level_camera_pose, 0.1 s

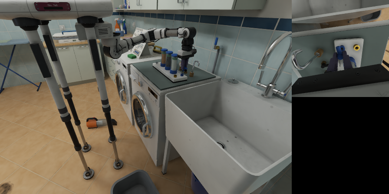R 264 350 944, -1 100 2, -86 0 -50, 17. Base. Camera 1307, 0 53 85, 100 1 0
R566588486499600502414500450017 B500500500

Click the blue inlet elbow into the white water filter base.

R566589483500600501408500461000
